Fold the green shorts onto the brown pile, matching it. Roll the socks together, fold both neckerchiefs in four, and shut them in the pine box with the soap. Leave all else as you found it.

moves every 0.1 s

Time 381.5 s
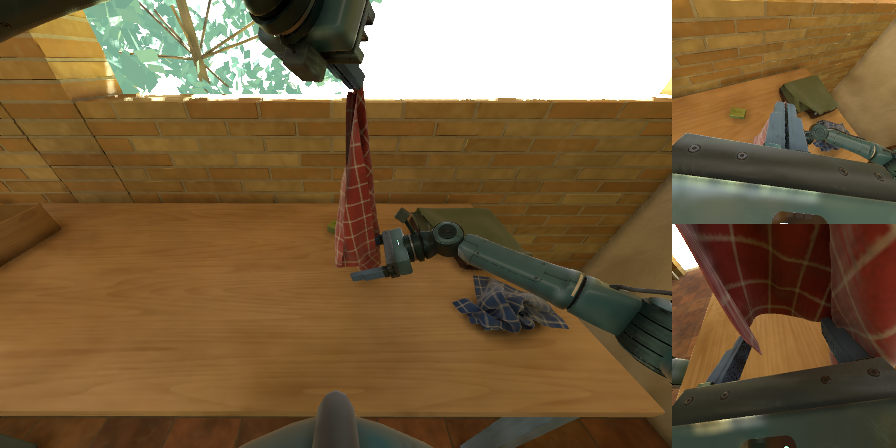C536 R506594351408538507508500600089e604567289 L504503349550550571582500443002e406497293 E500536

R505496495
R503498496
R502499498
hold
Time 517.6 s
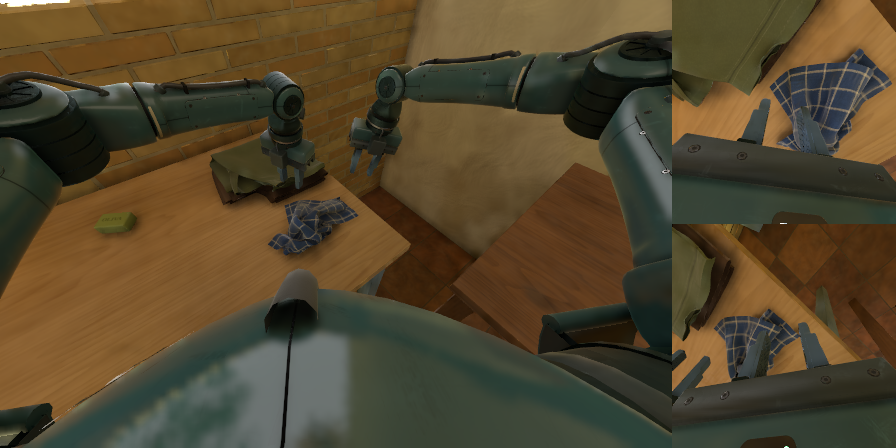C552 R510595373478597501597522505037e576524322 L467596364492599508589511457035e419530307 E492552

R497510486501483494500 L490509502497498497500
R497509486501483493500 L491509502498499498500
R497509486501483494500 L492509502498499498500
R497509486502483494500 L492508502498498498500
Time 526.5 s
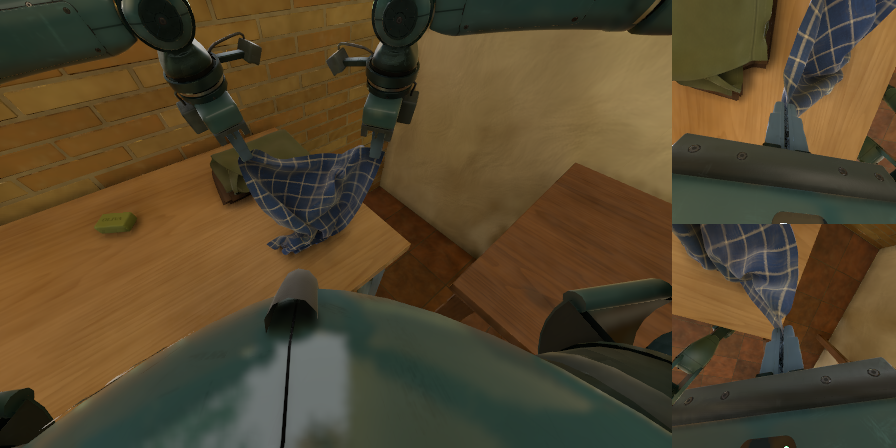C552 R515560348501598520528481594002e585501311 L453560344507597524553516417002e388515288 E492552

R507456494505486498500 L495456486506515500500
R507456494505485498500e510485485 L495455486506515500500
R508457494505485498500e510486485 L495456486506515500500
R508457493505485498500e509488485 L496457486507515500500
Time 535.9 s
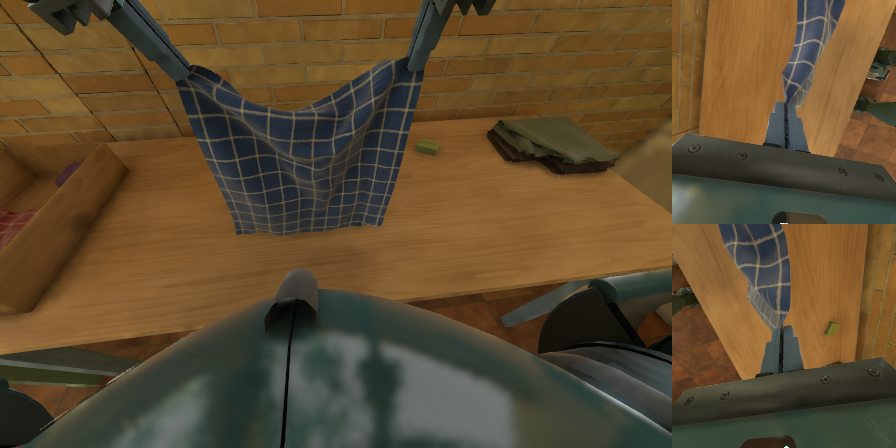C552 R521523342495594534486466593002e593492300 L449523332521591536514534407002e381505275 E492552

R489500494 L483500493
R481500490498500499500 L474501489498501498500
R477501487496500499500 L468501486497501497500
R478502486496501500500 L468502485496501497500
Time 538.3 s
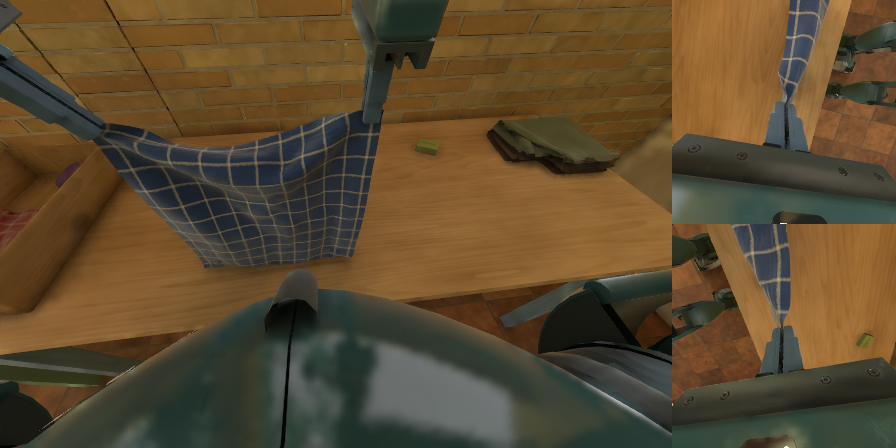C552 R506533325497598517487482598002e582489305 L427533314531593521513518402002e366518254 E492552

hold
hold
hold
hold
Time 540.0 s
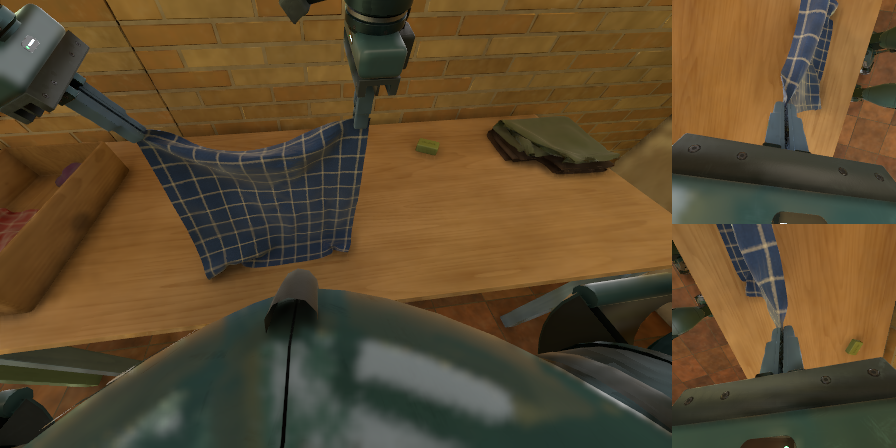C552 R504544342497597523487477596002e579494310 L424544331531592526513523403002e367522259 E492552

R497517525503500500500 L497518525503500500500
R497518524503500500500 L496518524
R497519524 L496518524502499500500
R498519524502500500500 L497519524502500501500
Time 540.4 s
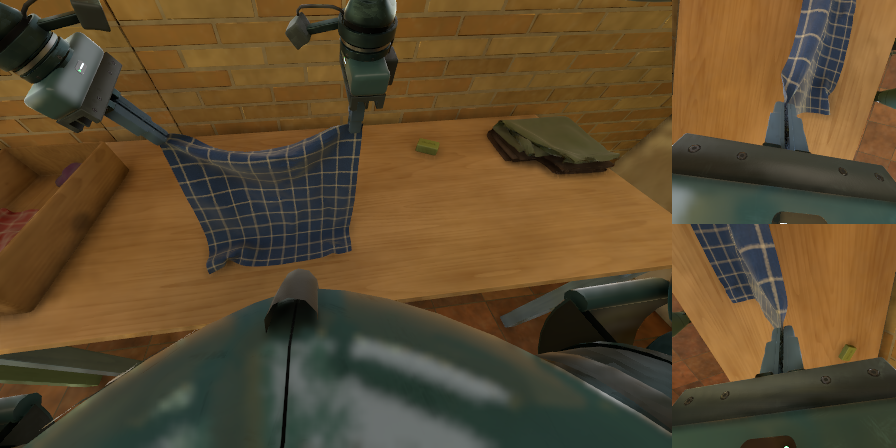C552 R503552353497597525487475596002e577499314 L422552342531591529513526404002e369524264 E492552

R497519523503500500500e493508507 L497520523503500501500
R497519522503500500500e493507506 L497520523
R497520523502500501500e493509507 L496519523502500500500
R497521523502500501500 L497520523502500500500
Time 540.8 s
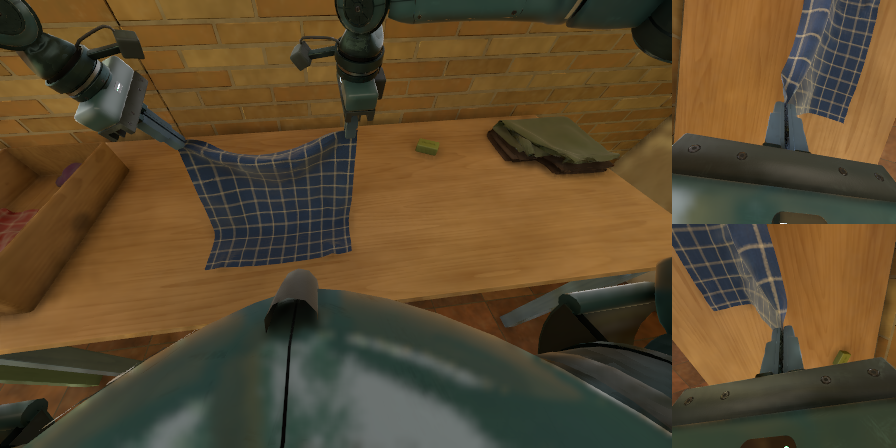C552 R502561363496596528487471595002e573503317 L421561352530590531512529405002e371527269 E492552

R497520522502500500500 L497521522503500501500
R498520522502500500500 L497521521e506503510
R498521522502500500500 L497521521502499500500e506503510
R498522521502500500500 L498520522502499500500e507507512
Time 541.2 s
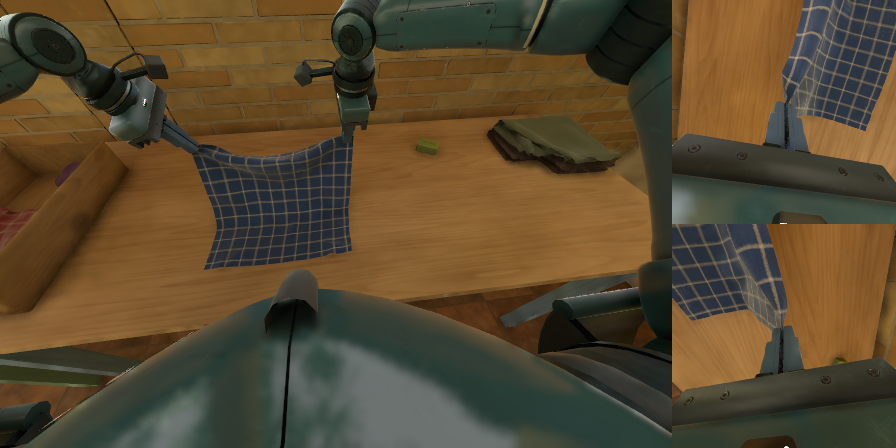C552 R500569372496595531487469594002e569508320 L420569361530589534513531406002e373529273 E492552

R497520520502500500500 L497521521502500500500
R497519519502500501500 L497520518502500500500
R498517516502500501500 L497518515
R499513512 L499513512501500501500
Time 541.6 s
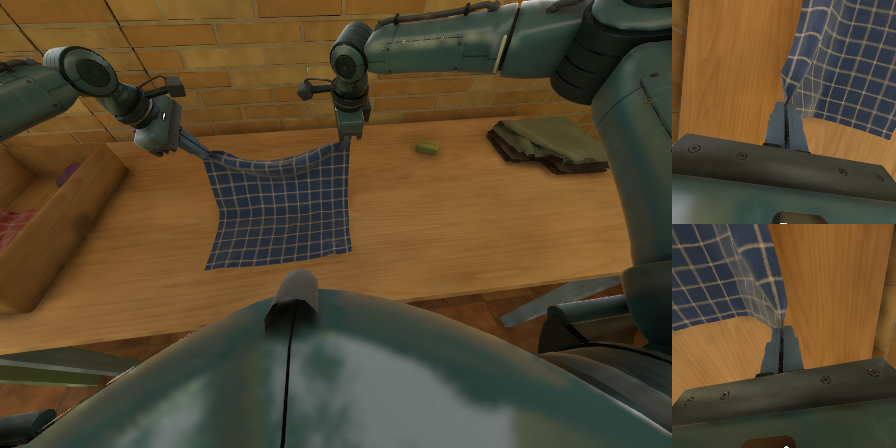C552 R499578380495594533488467593002e566514323 L418578369530589536513533407002e376533278 E492552

R499509508501500500500 L499508508
R499504504 L499504504501500500500
R500501501
hold
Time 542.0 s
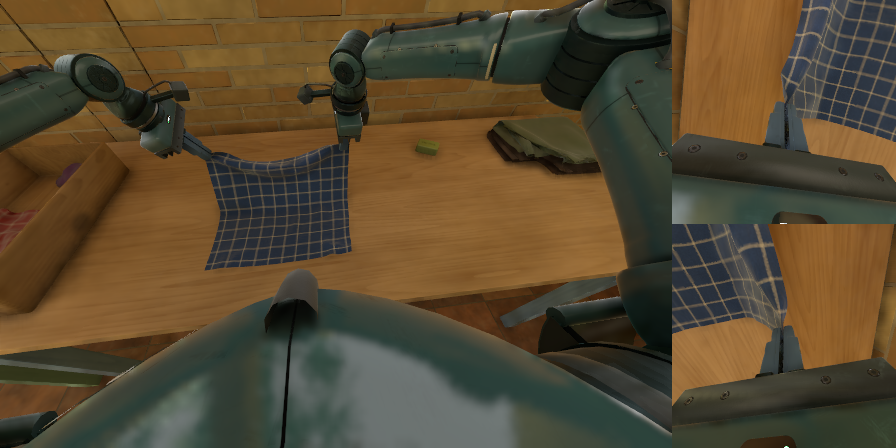C552 R499580381495594534488466593002e565516323 L418580371530588536512534407002e378535280 E492552

hold
hold
hold
hold
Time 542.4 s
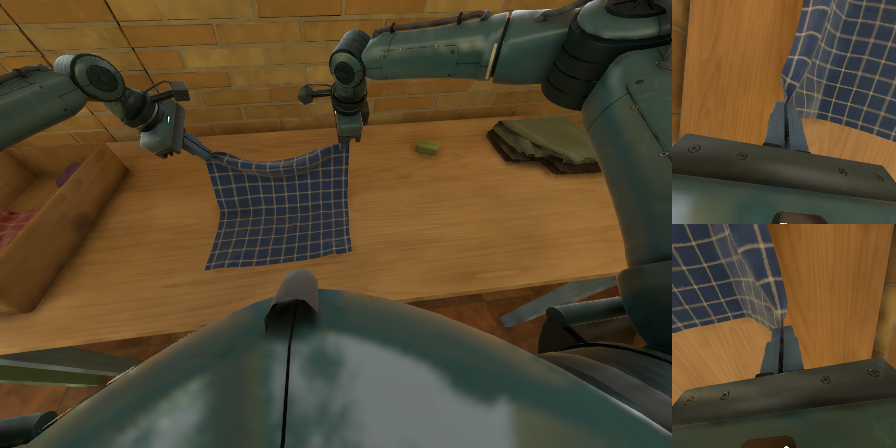C552 R499580381495594534488466593002e565516323 L418580371530588536513534407002e377535280 E492552

hold
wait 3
R501501496501500500500 L501500496
R501501491 L501501491501500500500
R501502484502500500500 L500502484502500500500
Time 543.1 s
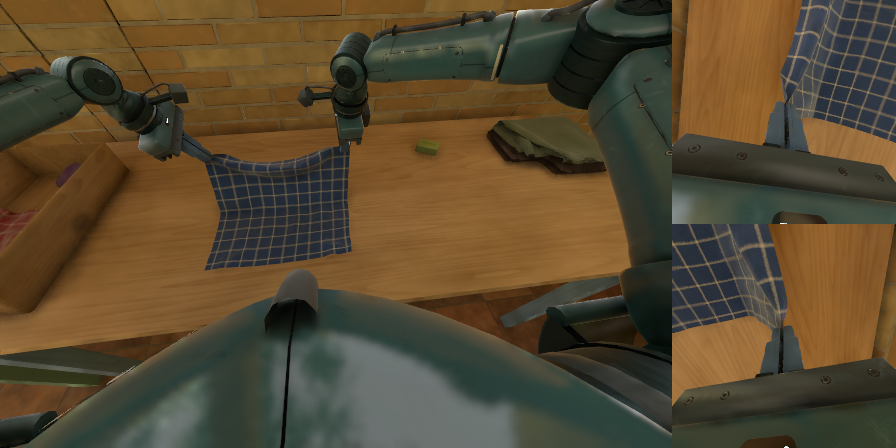C552 R499580379495594535488465593002e566515323 L418580368529588537513535407002e376535278 E492552

R502504480503499500500 L500504480503500500500
R503506476503500500500e512493495 L501506476503500501500
R502507473503500501500e511493495 L502507473503500501500
R502507472503500501500e511494495 L501507472504500500500
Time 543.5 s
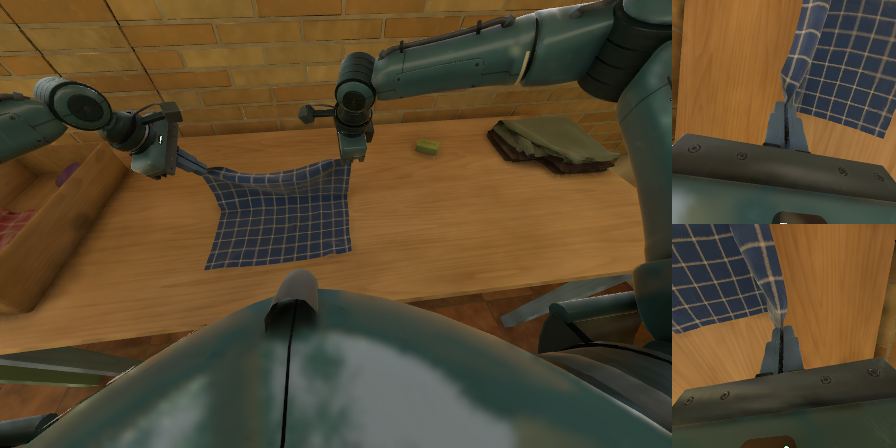C552 R500582368494592540488460591002e571512321 L419582357528586542512540409002e370536269 E492552

R502508472503500500500 L501508472504500500500
R501510473503500500500 L501510472503500500500
R501512473503500500500 L501512473503501500500
R501514474503500500500 L501513474503501501500
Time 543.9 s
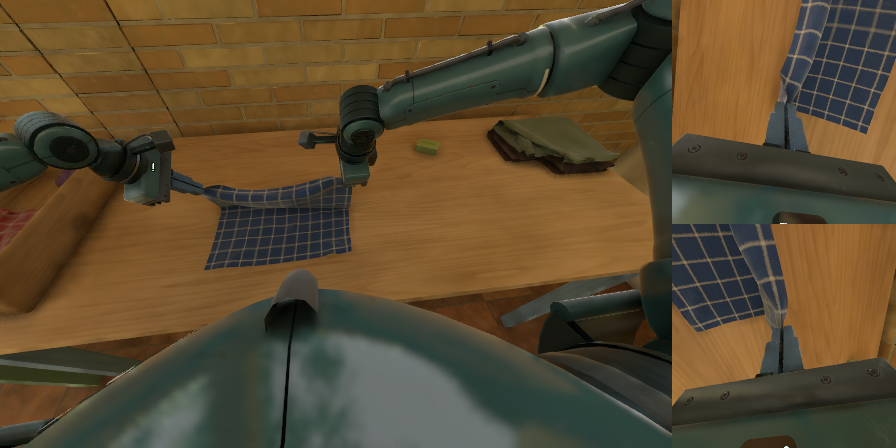C552 R501587357494589544488455589002e574512320 L419587345528584546512545411002e365537257 E492552

R501515475503500500500 L501515474503500501500
R501516477502500500500 L501516476503500500500
R501517478502500501500 L501518477502500500500
R501519478502500501500 L501519478502500500500
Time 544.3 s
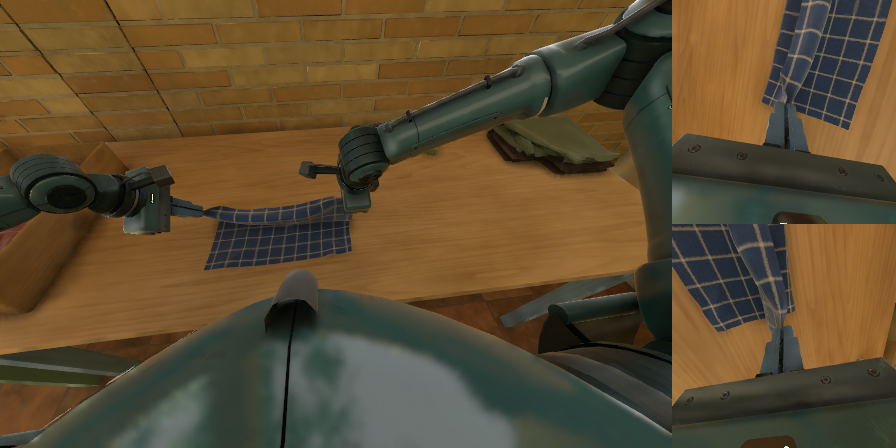C552 R502594347493588548489452587002e574514321 L420594335528582550512549413002e363539247 E492552

R501521479502500500500e494508504 L501521478502500500500
R501523481502500500500e491510505 L500523479502500500500e498500485
R501523482503499500500 L500523481502500501500
R502524484 L501523484502500501500
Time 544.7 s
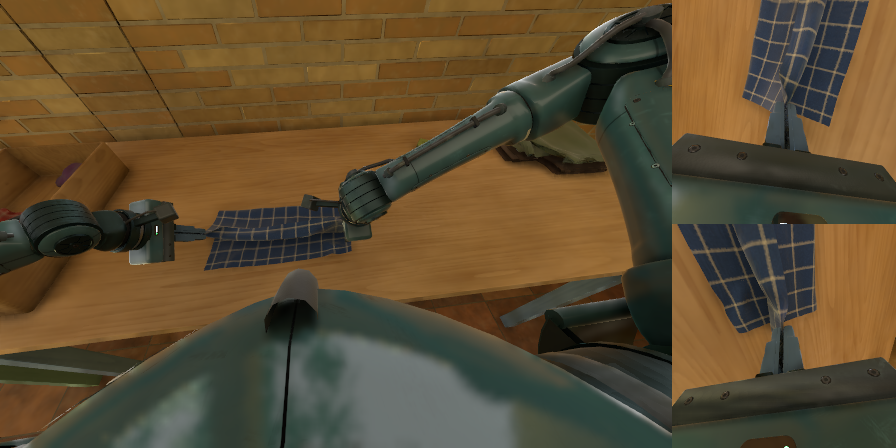C552 R502604339493586551488448585002e571519323 L420603326527581553511552415002e362539240 E492552

R501524485502500500500 L502525484502500500500
R501523487502500500500 L501524487502500500500
R501521490502500500500 L501521489
R501516494 L501516493501500500500
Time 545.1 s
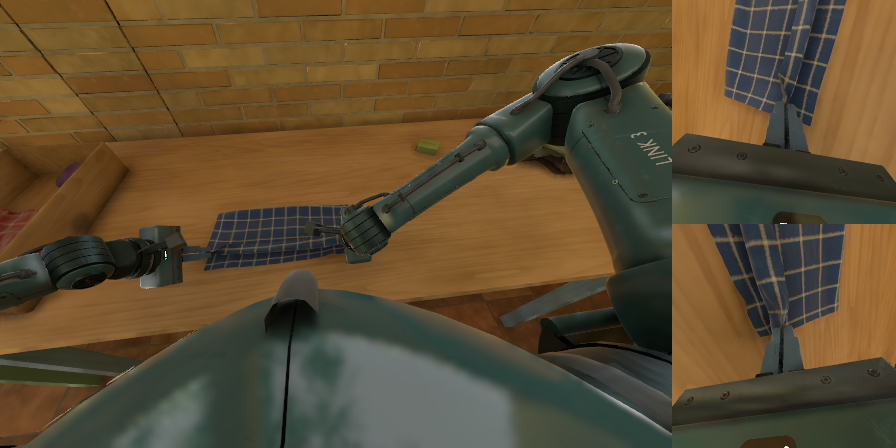C552 R503613334493584553489446584002e568527325 L421613321527579554512554416002e362541237 E492552

R500511496501500500500 L501511495
L500506497
hold
R500500500
hold
R500500501 L499499501
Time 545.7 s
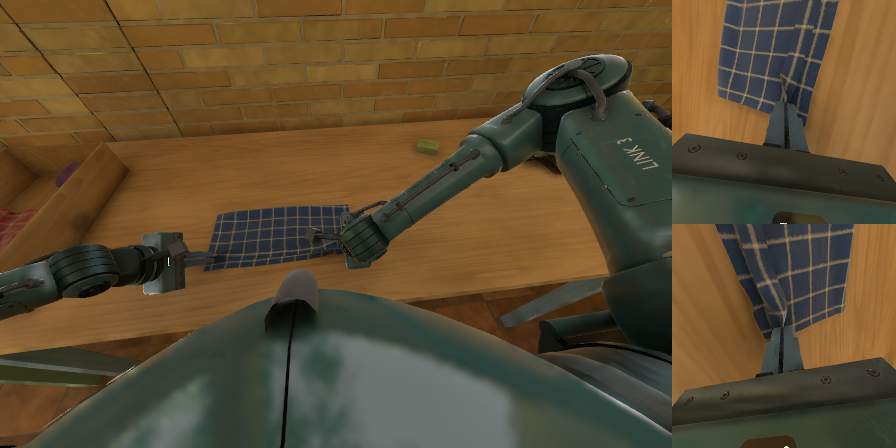C552 R502615333493584554489446583002e567530325 L421615320527579555512554417002e362542237 E492552

R500496503 L499496503
R500492505 L498492505
R499487508499500500500e502487498 L497487508
R498483511498500500500e503483497 L496483512499500500500
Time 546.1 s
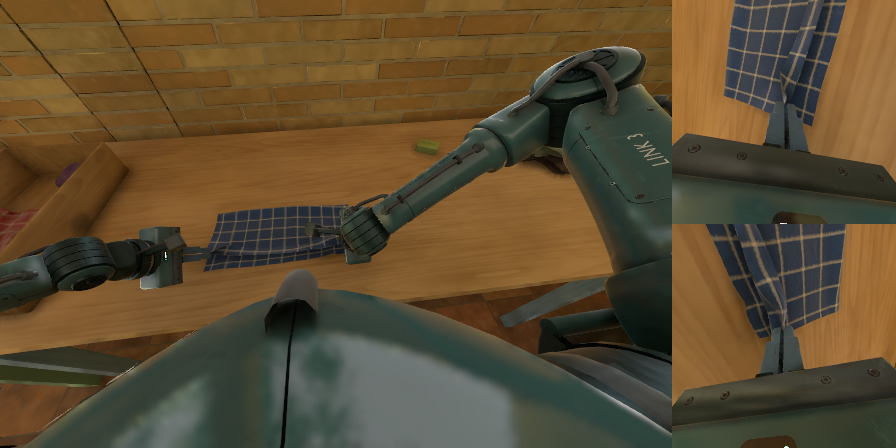C552 R502612335493584553489446583002e568527325 L420612322527579555512554417002e362541237 E492552

R498479515498500500500e506481496 L496479515498500500500
R498477517498500500500 L496477517498500500500
R498477518498500500500 L496476519498500500500
R498477519498500500500 L496477520498500500500
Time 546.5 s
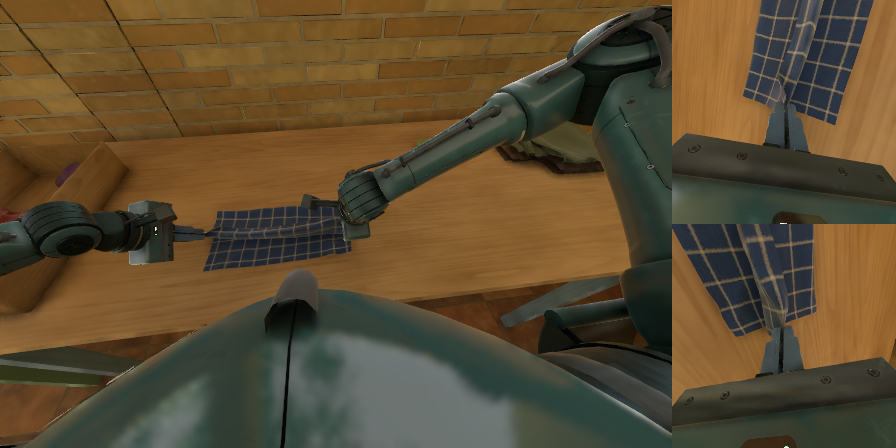C552 R501602342493586551488449585002e571519323 L418602330527581553511551415002e362539241 E492552

R499478520498500500500 L497478521498500500500
R498478521 L498478521498500499500
R499478522499500500500 L499478522498500499500e503492519
R499478523499500500500 L499479522498500500500e503493518
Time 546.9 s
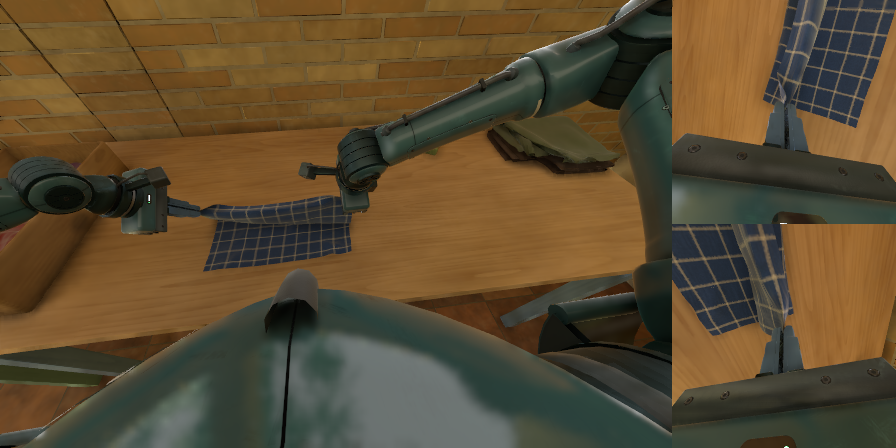C552 R501593351493587548488451586002e573514321 L417593338528582550512548413002e363538248 E492552

R499479523498500500500 L499479523e505494521
R499481524 L499480524498500500500e505496520
R498482525499500499500 L498482525
R498485526499500499500 L497485526499500500500
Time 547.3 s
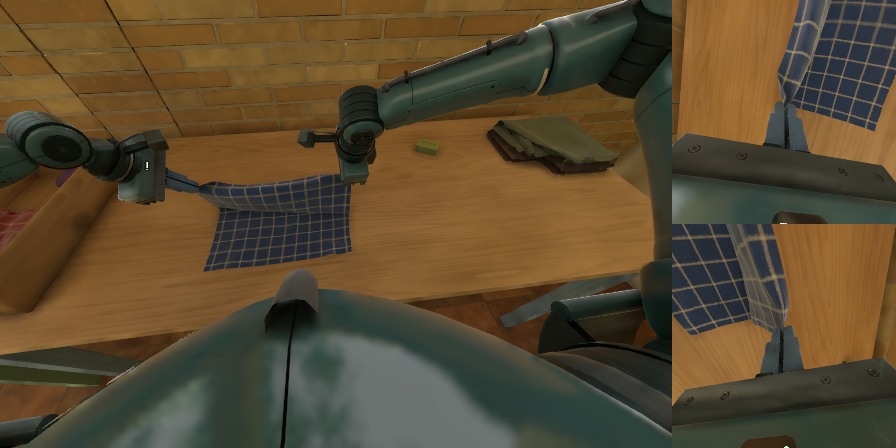C552 R500584361494589546488453588002e573511320 L417584349528583548511546412002e365536257 E492552

R497486529499500500500 L496487529499499500500
R496488531499500500500 L496488531499499500500
R497492528499500500500 L497491528499500500500
R497496521e490501503 L497496521
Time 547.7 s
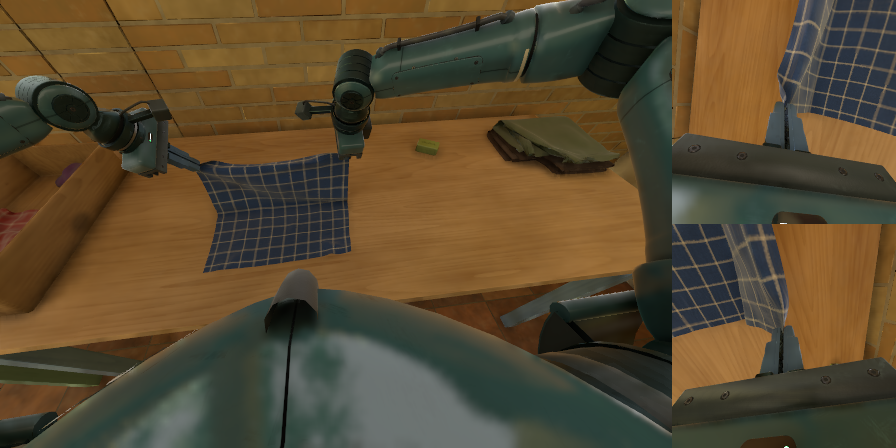C552 R499579373494590544488456589002e570512321 L415579361528584546512545411002e370535267 E492552

R499504505e496500501 L499504505
R501513490502500500500e502501500 L501513490502500500500
R503522480 L502522479
R504526476502500500500 L503526475502500500500
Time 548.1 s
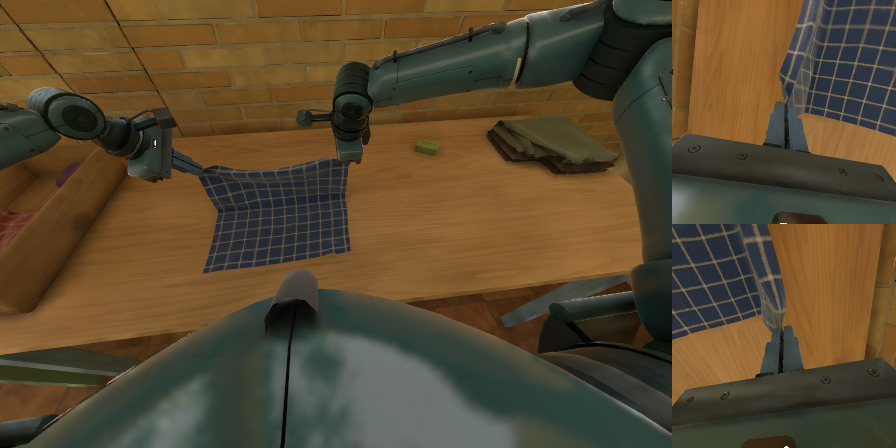C552 R499584371494589546488454588002e570513322 L415584359528584547512546412002e369537265 E492552

R503526476502500500500 L503527475502500500500
R502523477 L502523478502500500500
R501522478501500500500 L501522479502500500500
R500522479502500500500 L500522479502500501500
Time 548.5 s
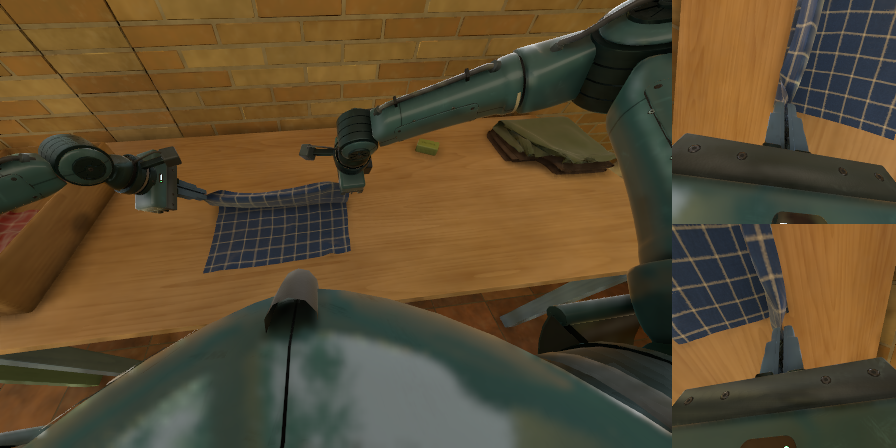C552 R500595361494588548488452587002e571516322 L416595349528582550512549413002e365540256 E492552

R500522479502500500500e498507502 L500522478502500501500
R500521479502500501500e496508502 L501521478502500500500e496501482
R501520479502500500500 L502520478502500500500
R503520479502500500500 L503519478502500500500
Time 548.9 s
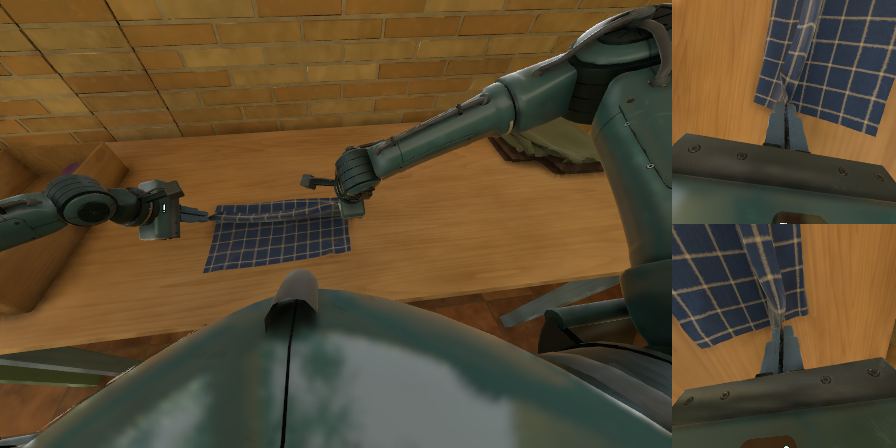C552 R500604352493586551488449585002e570520323 L417604340527580553512552415002e363541249 E492552

R504520479503500500500 L503521476502500500500
R503519478 L503520476502500501500
R503517476502500500500 L503517475502501501500
R503514475503500500500 L503514475502501500500
